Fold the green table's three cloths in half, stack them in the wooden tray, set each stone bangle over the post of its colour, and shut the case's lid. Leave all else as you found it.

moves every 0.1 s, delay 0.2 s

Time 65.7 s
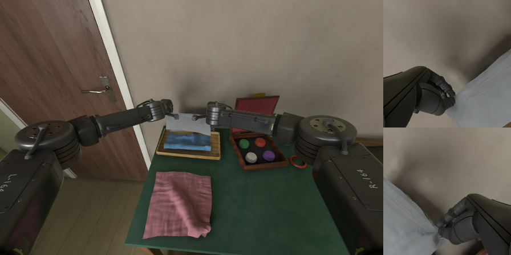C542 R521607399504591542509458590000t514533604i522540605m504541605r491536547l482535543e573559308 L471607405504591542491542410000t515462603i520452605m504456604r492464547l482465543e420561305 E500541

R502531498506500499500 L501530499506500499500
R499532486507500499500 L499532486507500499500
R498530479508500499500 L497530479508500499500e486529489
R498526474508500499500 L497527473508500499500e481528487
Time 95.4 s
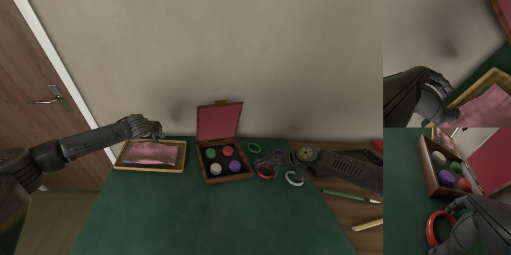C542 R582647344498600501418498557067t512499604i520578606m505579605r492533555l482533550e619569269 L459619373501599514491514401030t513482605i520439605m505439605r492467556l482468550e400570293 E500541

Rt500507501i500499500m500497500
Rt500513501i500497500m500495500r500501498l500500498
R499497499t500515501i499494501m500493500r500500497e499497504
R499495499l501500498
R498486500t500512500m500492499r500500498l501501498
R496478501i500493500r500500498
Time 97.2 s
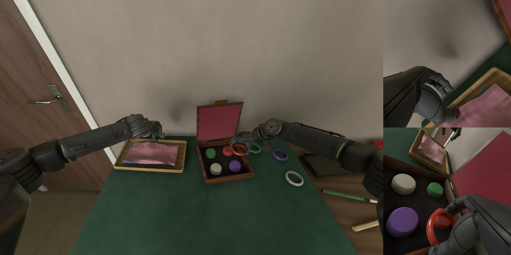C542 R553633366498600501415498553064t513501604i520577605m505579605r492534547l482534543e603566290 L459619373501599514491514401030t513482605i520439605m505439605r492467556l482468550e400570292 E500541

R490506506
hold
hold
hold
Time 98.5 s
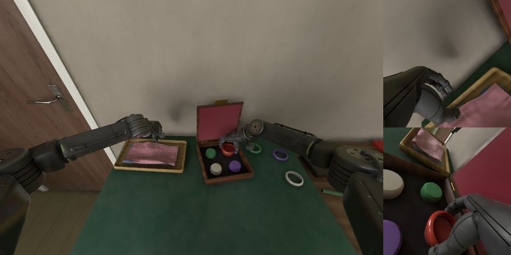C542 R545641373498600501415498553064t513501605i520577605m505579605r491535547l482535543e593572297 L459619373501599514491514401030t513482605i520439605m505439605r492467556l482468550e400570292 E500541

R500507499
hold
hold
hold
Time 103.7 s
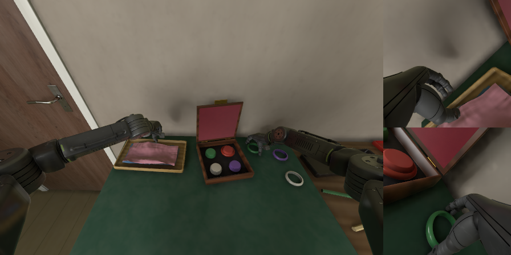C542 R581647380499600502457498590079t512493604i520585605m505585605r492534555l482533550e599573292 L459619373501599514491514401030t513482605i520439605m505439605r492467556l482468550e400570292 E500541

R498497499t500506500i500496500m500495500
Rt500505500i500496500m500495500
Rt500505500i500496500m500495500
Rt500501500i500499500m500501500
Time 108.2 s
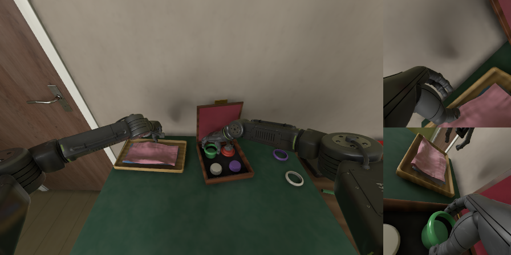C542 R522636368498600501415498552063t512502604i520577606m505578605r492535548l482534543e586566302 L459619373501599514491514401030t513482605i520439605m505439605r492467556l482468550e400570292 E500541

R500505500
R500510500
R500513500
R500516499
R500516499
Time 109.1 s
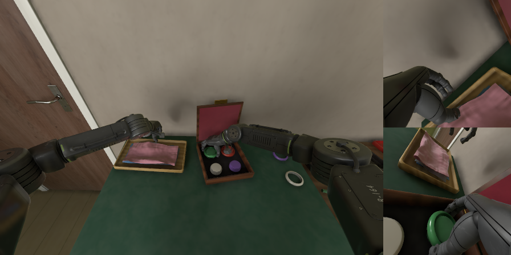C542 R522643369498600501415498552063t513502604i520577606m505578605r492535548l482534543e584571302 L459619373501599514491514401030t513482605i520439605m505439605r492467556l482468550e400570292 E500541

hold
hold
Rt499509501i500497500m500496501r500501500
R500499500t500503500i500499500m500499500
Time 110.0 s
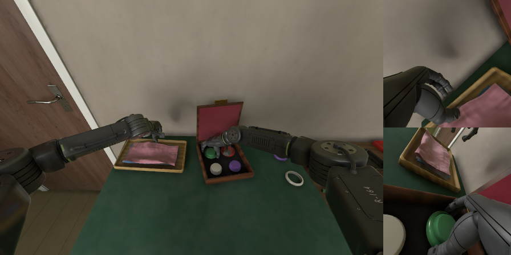C542 R522644369498600501415497552067t513499604i520578606m505579605r492534548l482534543e584572302 L459619373501599514491514401030t513482605i520439605m505439605r492467556l482468550e400570293 E500541

R515468498500503500500l500500502e515478497
R531473498500507500500t499496500r500500504l500499503
R546481498500510500500l501498503
R559489499500513500500l500499504
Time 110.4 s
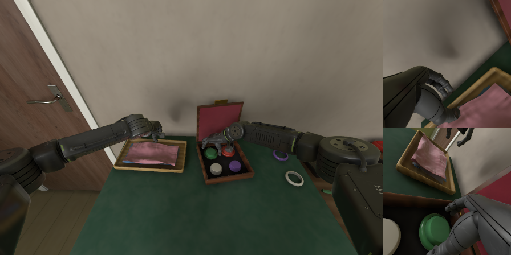C542 R524637369498600502415497553077t513494604i520584606m505584605r492534548l482534544e587568301 L459619373501599514491514401030t513482605i520439605m505439605r492467556l482468550e400570292 E500541

R567495498499514500500t500501500r500500502
R571498499499515500500e531495476
R571499498500515500500r500500502l500500502
R571499499500516499500
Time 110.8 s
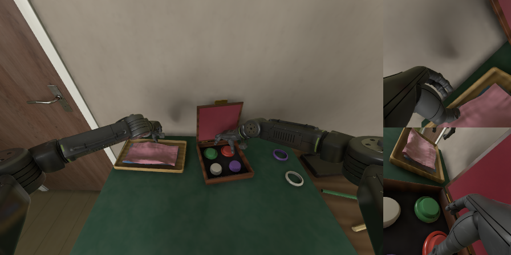C542 R541633369498600502423497564079t513493604i520584606m505585605r492534552l482533548e598564295 L459619373501599514491514401030t513482605i520439605m505439605r492467556l482468550e400571292 E500541

R571499498500516499500r500500502
R572499498500516499500
R572499498500515500500
R572500498500515500500e515501481
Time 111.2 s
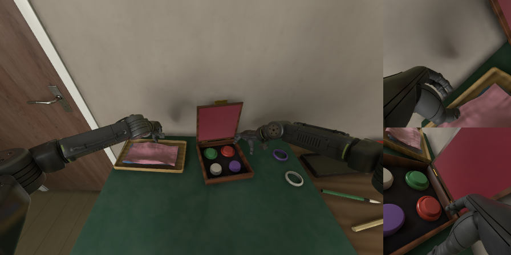C542 R564633369498600502435498576078t513494604i520584606m505585605r492534554l482533550e607563287 L459619373501599514491514401030t513482605i520439605m505439605r492467556l482468550e400571292 E500541

R570501498500515500500e511500487
R566503499500513499500e507503490
R559506499500510499500
R551511499500507499500
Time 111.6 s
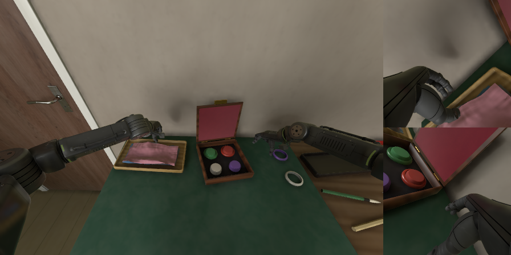C542 R587633369498600502449498586078t513494604i520584606m505585605r492534555l482533550e613563281 L459619373501599514491514401030t513482605i520439605m505439605r492467556l482468550e400571293 E500541

R542515498
R531514498
R521512498
hold
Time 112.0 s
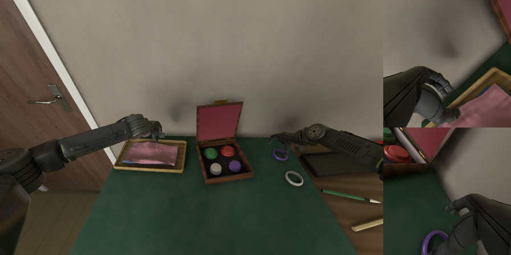C542 R604636369499600502457498590078t513494604i520584606m505585605r492534555l482533550e613566279 L459619373501599514491514401030t513482605i520439605m505439605r492467556l482468550e400570293 E500541

R505503499
hold
hold
hold
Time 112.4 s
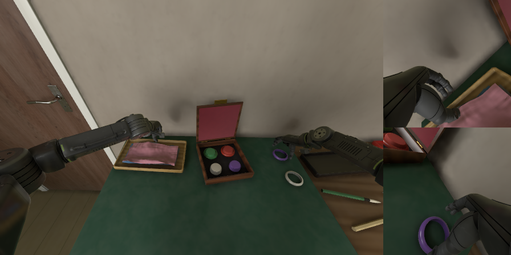C542 R610639369499600502458498591078t513494604i520584606m505585605r492534555l482533550e612569279 L459619373501599514491514401030t513482605i520439605m505439605r492467556l482468550e400570293 E500541

hold
hold
R498498499
hold
R498498499
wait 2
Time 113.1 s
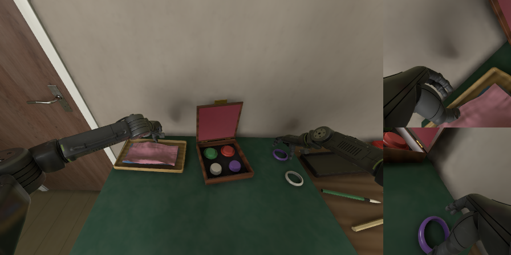C542 R610639369499600502458498591078t513494604i520584606m505585605r492534555l482533550e612569279 L459619373501599514491514401030t513482605i520439605m505439605r492467556l482468550e400570293 E500541

hold
R500508499
R500517500
R500522500
R500520499
R499513499
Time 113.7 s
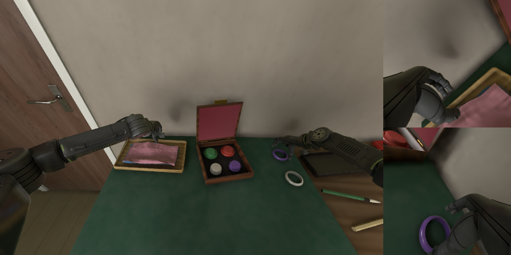C542 R610641369499600502457498590078t513494604i520584606m505585605r492534555l482533550e611570280 L459619373501599514491514401030t513482605i520439605m505439605r492467556l482468550e400570293 E500541

hold
R499502499
hold
hold
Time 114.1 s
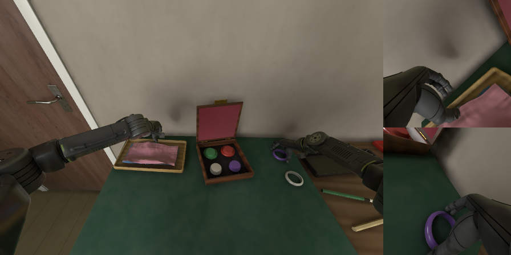C542 R610647369499600502458498591078t513494604i520584606m505585605r492534555l482533550e609574281 L459619373501599514491514401030t513482605i520439605m505439605r492467556l482468550e400570292 E500541

hold
R499498498t500506500i500497499m500495500
R498497498
Ri500497499m500495500
Rt500505500i500496500m500495500
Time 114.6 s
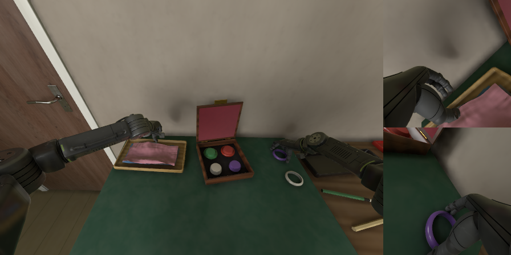C542 R610647369499600502458498591077t513494604i520583606m505584605r492534555l482533550e609574282 L459619373501599514491514401030t513482605i520439605m505439605r492467556l482468550e400570293 E500541

Rt500506500i500494500m500495500
Rt500501500i500494500m500499500
Rt500502500i500499500
Rt500508501i500499501m500497500l501500499
Rt500513501i500497501m500495500r500500498l501500498
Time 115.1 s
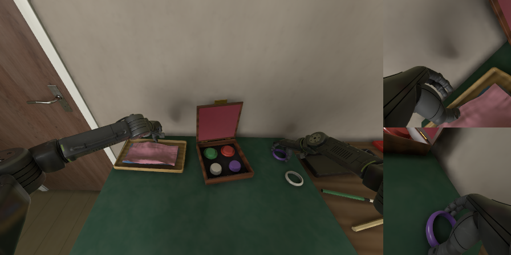C542 R610647369499600502458498591066t513500604i520577605m505579605r492534555l482533550e609574281 L459619373501599514491514401030t513482605i520439605m505439605r492467556l482468550e400570292 E500541

Rt500516501i499494501m500493500
R499496499t500514500i499493500r500500498l501500498
R498492499t500513500r500500498l501500498
R495481498m500492500r500500498
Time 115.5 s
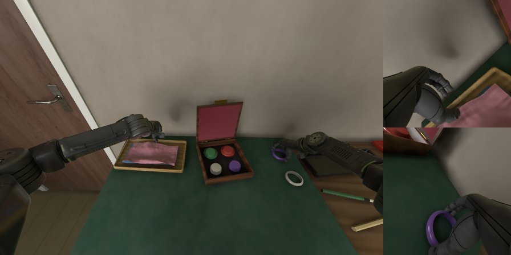C542 R610647369499600502458498591064t513502605i520578606m505579605r492534553l483533549e609574281 L459619373501599514491514401030t513482605i520439605m505439605r492467556l482468550e400570293 E500541

R491471496r500500498l500500498e511479493
R480465493500499500500e514474490
R468466489500497500500r499500498l500500498e514473488
R454474484500494501500e512478489
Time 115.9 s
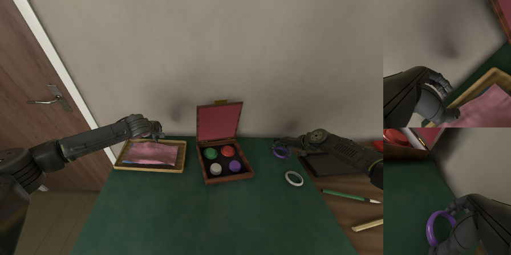C542 R608641369500600502458498591063t513502605i520577605m505579605r492534551l483533546e611571280 L459619373501599514491514401030t513482605i520439605m505439605r492467556l482468550e400571292 E500541

R443483481500492501500
R434491478500491501500r500501498l500501498
R430495477500490500500
R428497477500489500500
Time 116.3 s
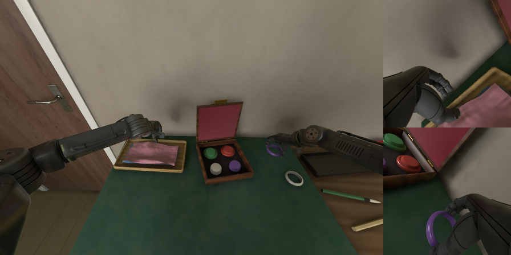C542 R594633364499600502452498588063t513502605i520577605m505579605r491534550l482533545e616562276 L459619373501599514491514401030t513482605i520439605m505439605r492467556l482468550e400570293 E500541

R428497477500489500500e494494510
R429499478500490501500e491495514
R432500478500491501500r500501499l500501499e488496518
R440504480499493501500
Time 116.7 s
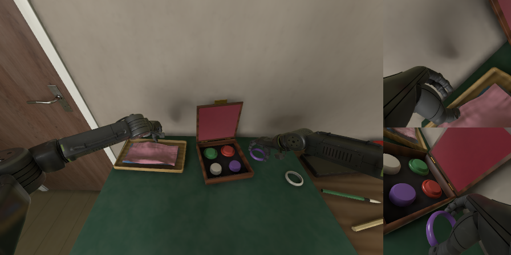C542 R572633358500600502442498582063t513502605i520577605m505579605r492535548l482534543e616560276 L459619373501599514491514401030t513482605i520439605m505439605r492467556l482468550e400571293 E500541

R450507483500495501500
R463509487
R476508491500498500500
R486505495
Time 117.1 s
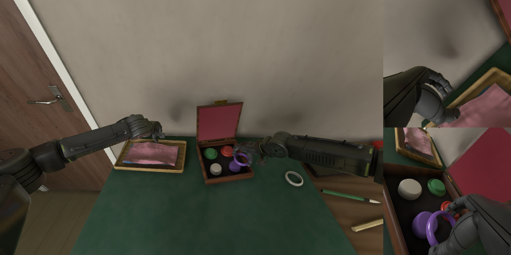C542 R553634352499600502437498577063t513502605i520577605m505579605r492535547l482535543e613559281 L459620373501599514491514401030t513482605i520439605m505439605r492467556l482468550e400571293 E500541

hold
hold
hold
hold
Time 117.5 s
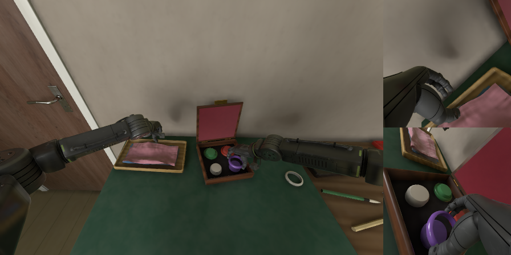C542 R549636350499600502436498576063t513502605i520577605m505579605r492535547l482535543e611561283 L459620373501599514491514401030t513482605i520439605m505439605r492467556l482468550e400571293 E500541

hold
hold
R500500499
R501500498
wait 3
R499502499
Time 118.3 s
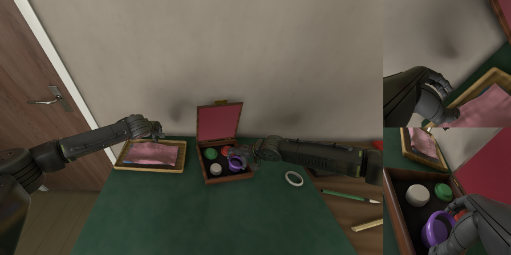C542 R549637350499600502436498576063t513502605i520577605m505579605r492535547l482535543e611561283 L459620373501599514491514401030t513482605i520439605m505439605r492467556l482468550e400571293 E500541

R499505500
R499510500
R499513500
R499515499
R500516498
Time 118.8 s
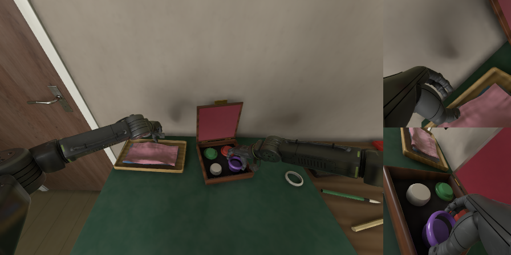C542 R549638350499600502436498576063t513502605i520577605m505579605r492535547l482535543e611562283 L459620373501599514491514401030t513482605i520439605m505439605r492467556l482468550e400571293 E500541

R500514499
R500511499
R499507499
R499503499
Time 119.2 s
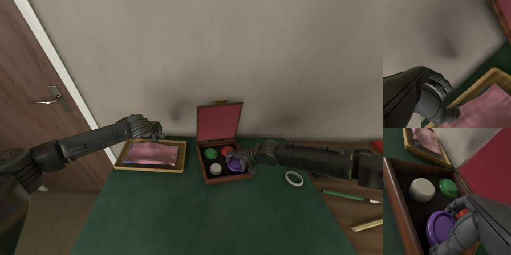C542 R549643350499600502436498576063t513502605i520577605m505579605r492535547l482535543e610564284 L459620373501599514491514401030t513482605i520439605m505439605r492467556l482468550e400571293 E500541

hold
hold
Rt500510500i500495500m500495499r500501500
R500499499t500503500i500498500m500498500r500501500
R500498499t500499500i500501500m500501500r500499500
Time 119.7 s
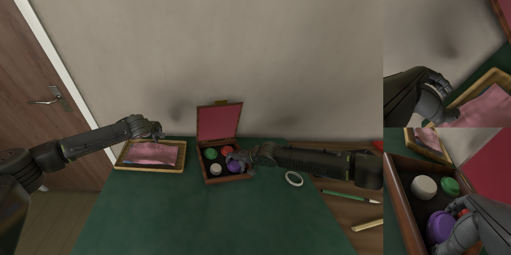C542 R549645350499600502436498576064t513501604i520577605m505579605r492536547l482535543e609565285 L459620373501599514491514401030t513482605i520439605m505439605r492467556l482468550e400571293 E500541

R500496499t500499500i500502500r500499500
R500489499t500499500i500502500m500502500
R500481498t500498500i500503500m500503500
R505472497t500495500i500506500m500506500r500500501l500500501e507483495
R513469496t500495500m500504500r500498502l500499503e511481490
R529474492t500496500r500499505l500498505
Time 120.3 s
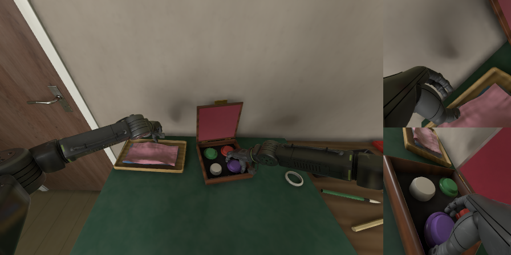C542 R549643350499600502436498576068t513499604i520579605m505581605r492535547l482535542e610564284 L459620373501599514491514401030t513482605i520439605m505439605r492467556l482468550e400571292 E500541

R544482489r500499504l500499504
R556490486
R563495484r500500502l500500501
R566498483l500500501
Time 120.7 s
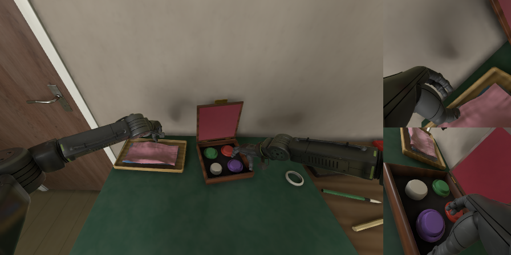C542 R556633349499600502436498576079t513494604i520585605m505585605r492534551l482533547e615558278 L459619373501599514491514401030t513482605i520439605m505439605r492467556l482468550e400570293 E500541

R568499483r500500502l500500501
R568499483500500500500r500500503l501500502
R568500483
R565501484
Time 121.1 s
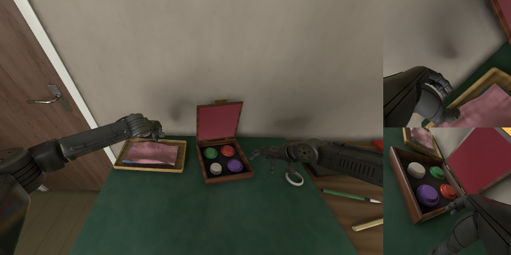C542 R577632344499600502436498577079t513493604i520585605m505585605r492534553l482533548e622558265 L459619373501599514491514401030t513482605i520439605m505439605r492467556l482468550e400570293 E500541

R560505485e505500483
R551510487
R542515490
R530515492
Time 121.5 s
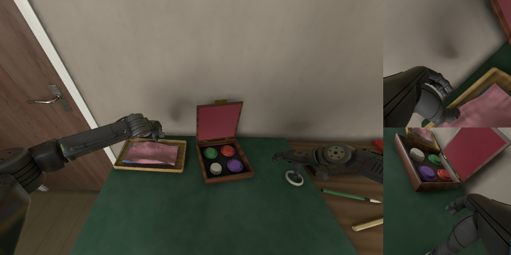C542 R598633339498600502436498577079t513493604i520585605m505585605r492534556l482533550e626559255 L459619373501599514491514401030t513482605i520439605m505439605r492467556l482468550e400570293 E500541

R520513495
R511507497
R505503498
hold
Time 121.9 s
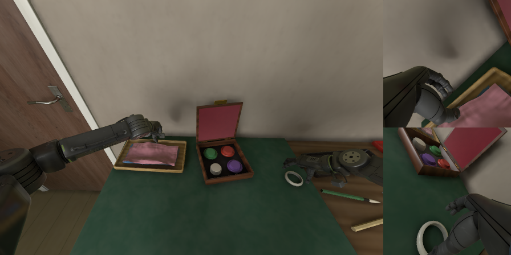C542 R610639337498600502436498577079t513493604i520585605m505585605r492534556l482533550e626560254 L459620373501599514491514401030t513482605i520439605m505439605r492467556l482468550e400571293 E500541

hold
hold
R499509499
R499517500
R499522500
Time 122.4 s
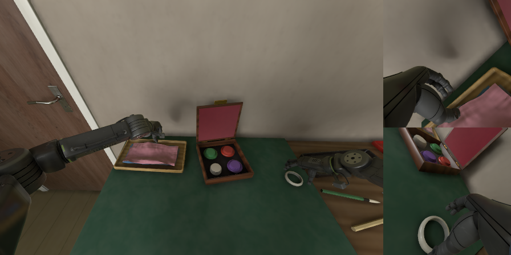C542 R611640336499600502436498577079t513493604i520585605m505585605r492534556l482533550e626561254 L459620373501599514491514401030t513482605i520439605m505439605r492467556l482468550e400571293 E500541

R499520500
R499513500
hold
R499502499
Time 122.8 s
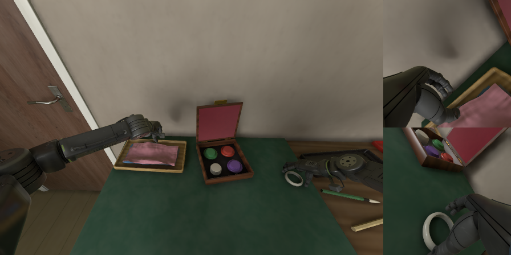C542 R611646337499600502436498577079t513493604i520585605m505585605r492534556l482533550e625563257 L459620373501599514491514401030t513482605i520439605m505439605r492467556l482468550e400571293 E500541

hold
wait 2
R499499499t500506500i500494500m500495500
R498498498
Ri500495500
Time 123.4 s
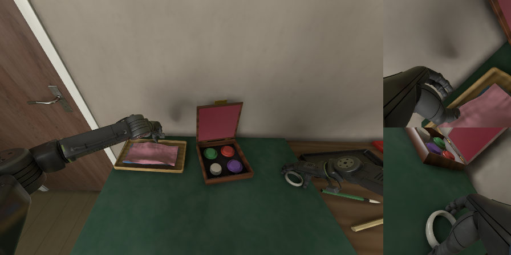C542 R611648337499600502436498577079t513493604i520585605m505585605r492534556l482533550e624564258 L459620373501599514491514401030t513482605i520439605m505439605r492467556l482468550e400571293 E500541

Rt500506500i500495500m501495500
Rt500506500i500495500m501495500
Rt500501500i500495500
Rt500505501i500499500m500499500
Rt500510501i499497501m500497500r500500498l500500499
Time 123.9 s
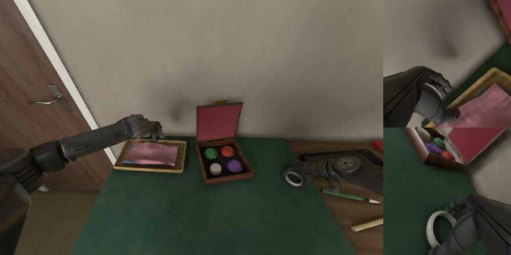C542 R611647336499600502436498577066t512499604i520577605m505579605r492534556l482533550e625564257 L459620373501599514491514401030t513482605i520439605m505439605r492467556l482468550e400571293 E500541

Rt501516501i499496501m499496500l500500498
Ri499494501m500494500r500500497
R499497500l500500498
R498493500i500493500r500500498l501500498
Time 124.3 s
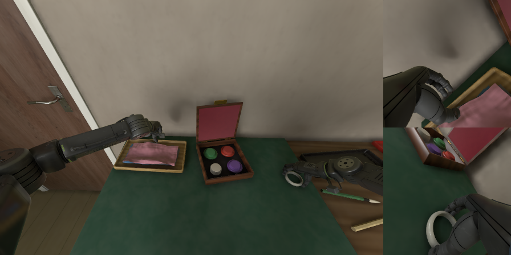C542 R611647336499600502436498577065t512500604i520577606m505579605r492534554l482533549e625564257 L459620373501599514491514401030t513482605i520439605m505439605r492467556l482468550e400571293 E500541

R495483500r500500498
R490473500r500500498l500500498
R480466501
R468466502r500500498l500500498
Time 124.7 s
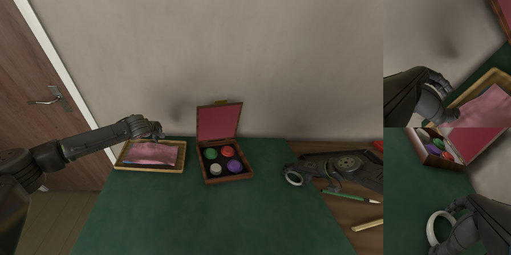C542 R610646336499600502436498577064t513501605i520577606m505579605r492534552l483533546e625563256 L459620373501599514491514401030t513482605i520439605m505439605r492467556l482468550e400571293 E500541

R454473504
R443482506r499500498l500501498e498493511
R434490507e495494520
R429494508
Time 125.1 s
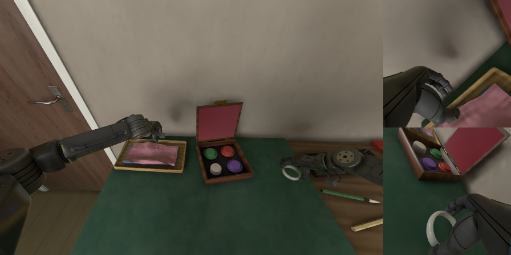C541 R602636337499600502436498577064t513501605i520577605m505579605r492533550l482533544e626560254 L459620373501599514491514401030t513482605i520439605m505439605r492467556l482468550e400571293 E500541

R427496507r500501499l500501499
R427497507
R426497507
R426497507
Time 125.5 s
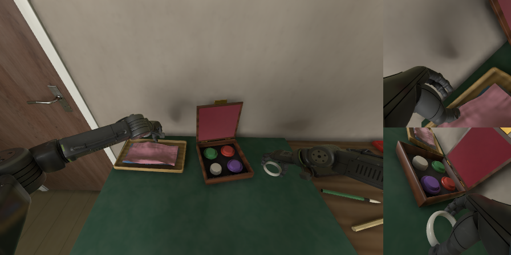C542 R581633340499600502436498577064t513501605i520577605m505579605r491534548l482534543e624558261 L459619373501599514491514401030t513482605i520439605m505439605r492467556l482468550e400571293 E500541

R426498507e476503543
R427498507r500501499e472505544
R430499507
R434501506
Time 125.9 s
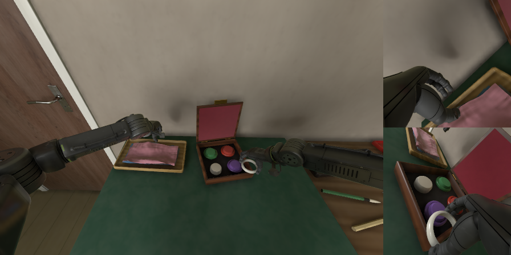C542 R557633343499600501435498576064t513501605i520577605m505579605r492534548l482535543e618558273 L459619373501599514491514401030t513482605i520439605m505439605r492467556l482468550e400571293 E500541

R442505505
R452508504
R464509503
R476508501
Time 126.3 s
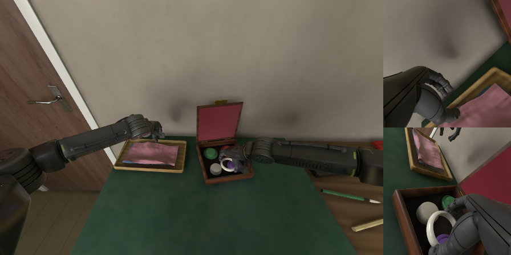C542 R536633345499600501436498576064t513501605i520577605m505579605r492535547l482535543e608562286 L459619373501599514491514401030t513482605i520439605m505439605r492467556l482468550e400571293 E500541

R487504500
R494502499
hold
hold
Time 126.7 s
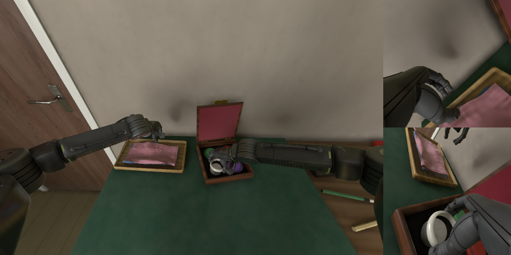C542 R527636346499600501436498577064t513501605i520577605m505579605r492535547l482535543e603565291 L459619373501599514491514401030t513482605i520439605m505439605r492467556l482468550e400571292 E500541

hold
R500502500
R500505500
R500510500
R501513499
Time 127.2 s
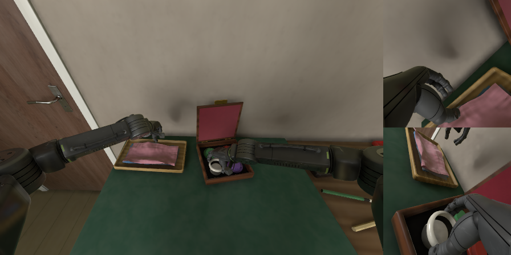C542 R526637346499600502436498577064t513501605i520577605m505579605r492535547l482535543e602566292 L459619373501599514491514401030t513482605i520439605m505439605r492467556l482468550e400571292 E500541

R501516499e495506503
R500516499
R500515499
R500511499
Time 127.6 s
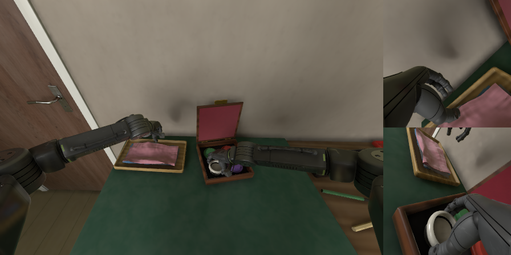C542 R526640346499600502436498577064t513501605i520577605m505579605r492535547l482535543e601568292 L459619373501599514491514401030t513482605i520439605m505439605r492467556l482468550e400571293 E500541

R500507499
hold
hold
hold
